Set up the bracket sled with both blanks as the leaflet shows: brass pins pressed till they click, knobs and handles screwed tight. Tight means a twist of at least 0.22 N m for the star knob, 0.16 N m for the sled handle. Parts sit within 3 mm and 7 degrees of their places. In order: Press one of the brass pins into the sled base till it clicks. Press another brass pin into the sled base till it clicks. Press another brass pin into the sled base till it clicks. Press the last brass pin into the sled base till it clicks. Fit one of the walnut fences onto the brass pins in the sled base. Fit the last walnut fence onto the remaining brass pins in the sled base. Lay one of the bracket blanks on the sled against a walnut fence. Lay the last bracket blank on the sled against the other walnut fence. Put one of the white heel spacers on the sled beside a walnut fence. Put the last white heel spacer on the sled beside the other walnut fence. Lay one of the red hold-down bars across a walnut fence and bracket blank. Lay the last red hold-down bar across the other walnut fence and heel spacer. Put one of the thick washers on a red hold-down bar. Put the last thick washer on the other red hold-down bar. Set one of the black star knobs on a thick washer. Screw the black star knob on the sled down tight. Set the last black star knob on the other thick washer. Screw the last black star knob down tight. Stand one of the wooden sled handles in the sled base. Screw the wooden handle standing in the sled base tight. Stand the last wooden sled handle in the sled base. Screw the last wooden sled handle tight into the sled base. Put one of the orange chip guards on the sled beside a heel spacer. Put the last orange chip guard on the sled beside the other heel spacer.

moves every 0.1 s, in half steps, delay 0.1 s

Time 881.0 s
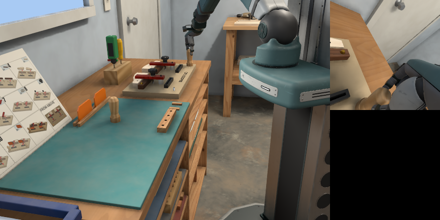C523 R531599669499600504471496596015t515528624i515571625m507544571e568502567

Rm500500497
hold
Rm500500497
hold
Rm500500497
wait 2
Rm500501498
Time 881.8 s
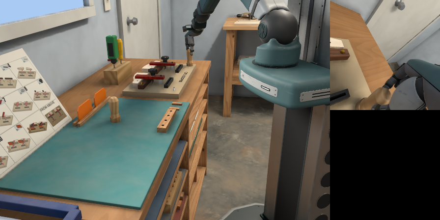C523 R531599669499600504471496596015t515527624i516571625m507544564e568502567

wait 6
Rt501513497i501488497m500500501
Rt500499500i500501500m500500502
Rt499495500i501505500m500500503
Rt494496500i506503500
Rt487501500i513499500m500500502
Rt483506500i517494500m500500502
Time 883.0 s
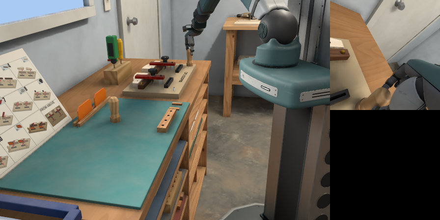C523 R531599669499600504471496596021t514524624i517574625m507545565e568502567

Rt485509500i514492500
Rt495511499i505490499m500500502
Rt506514499i496487498
Rt513517499i491484496
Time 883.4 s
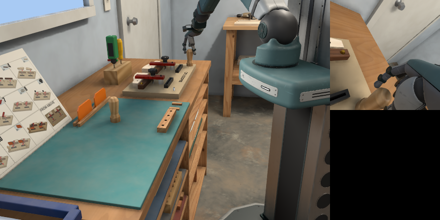C523 R531599669499600504471496596012t496529625i534568625m507545567e568502567

Rt515511500
Rt514510499i492488496m500500501
Rt514510498i492488496
Rt514512497i491488496
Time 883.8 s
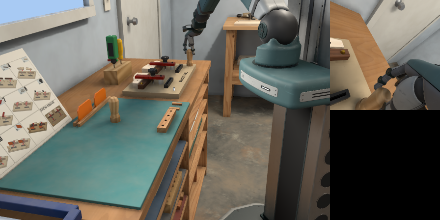C523 R531599669499600504471496596006t501534625i532564625m507545568e568502567

R515500502t514513496i491488495
Rt515515495i491487495
Rt514517494i492486495
Rt512518494i493485495
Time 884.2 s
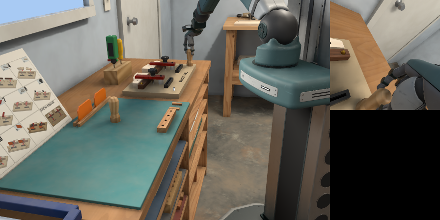C523 R531599669499600504471496596013t507529625i525567626m507545569e568502567

Rt509519494
Rt502500499i495501500
Rt500497499i498503500
Rt499495499i499505500
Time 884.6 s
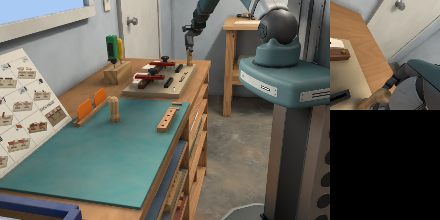C523 R531599669499600504471496596015t518527625i515571625m507545569e568502567

Rt495497500i503503500
Rt488500500i510500500
Rt482505500i517495500
Rt481509500i517491500
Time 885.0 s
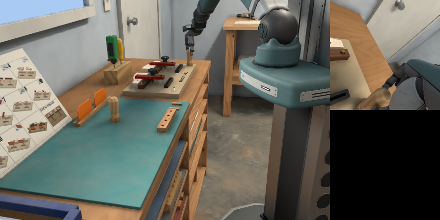C523 R531599669499600504471496596022t513523625i518575626m507545569e568502567

Rt489510499i510491499
Rt501513500i500488498
Rt511516499i493485496
Rt513516499i491484496
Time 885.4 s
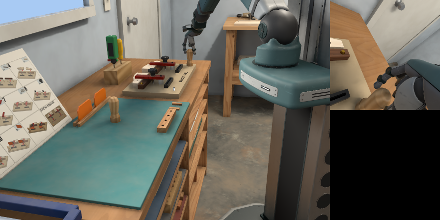C523 R531599669499600504471496596007t497533624i533565625m507545569e568502567

Rt514511500i492488497
Rt515510499i492488496
Rt515511497i491488495
Rt516512496i491488495
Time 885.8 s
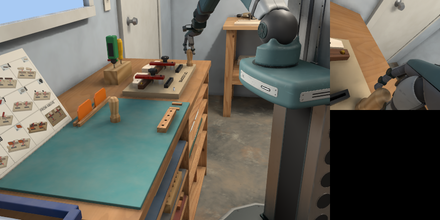C523 R531599669499600504471496596007t500533625i531565626m507545569e568502567

Rt516513495i491487495
Rt516515495i492486495
Rt515517494i493485495
Rt513518494i495483495
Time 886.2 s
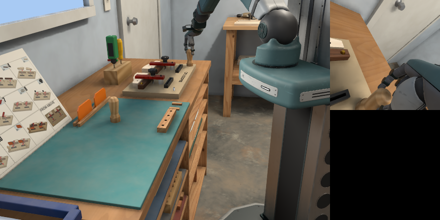C523 R531599669499600504471496596014t508528625i522569626m507545569e568502567

hold
Rt504499500i497502500
Rt502496500i498504500
Rt499496500i500504500
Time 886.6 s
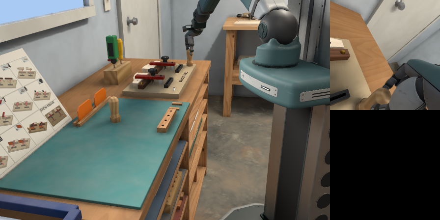C523 R531599669499600504471496596016t517527625i515571625m507545569e568502567

Rt492498500i507502500
Rt484502500i515497500
Rt480507500i518493500
Rt486510499i514491499
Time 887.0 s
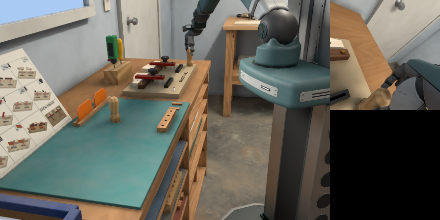C523 R531599669499600504471496596021t510524625i521574626m507545569e568502567

Rt496512499i504489499
Rt508515499i495486497
Rt513516498i491484496
Rt515510500i492488497
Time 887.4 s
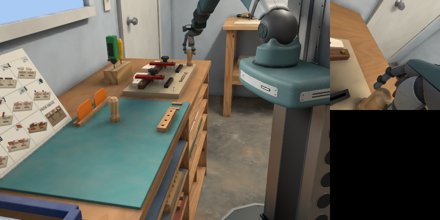C523 R531599669499600504471496596005t498534624i533563625m507545569e568502567

Rt514510499
Rt515510498i492488496
Rt515512497i492488495
Rt515513496i491488495
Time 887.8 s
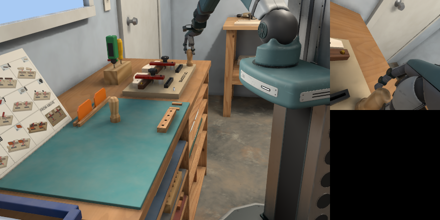C523 R531599669499600504471496596007t501533625i530565626m507545569e568502567

Rt516514495i491487495
Rt515515495i491486495
Rt514517494i493484495
Rt512518494
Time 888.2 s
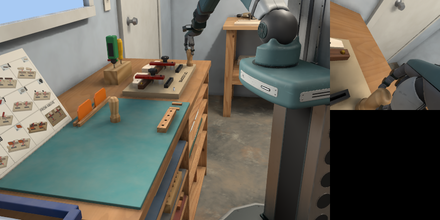C523 R531599669499600504471496596014t509528625i521569625m507545569e568502567

Rt505500500i497501500
Rt502497500i498504500
Rt501496500i499505500
Rt496497500i504503500
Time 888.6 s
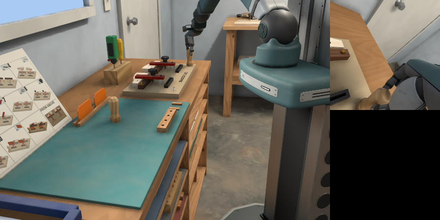C523 R531599669499600504471496596018t516526625i514572625m507545569e568502567

Rt488500500i512499500
Rt481506500i518494500
Rt482509499i517491500
Rt491511499i508490499
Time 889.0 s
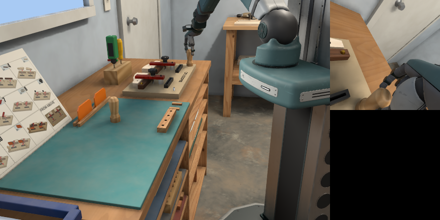C523 R531599669499600504471496596021t509524625i522574626m507545569e568502567

Rt503514499i498487498
Rt512516499i492484496
Rt516511500i492487497
Rt515510499
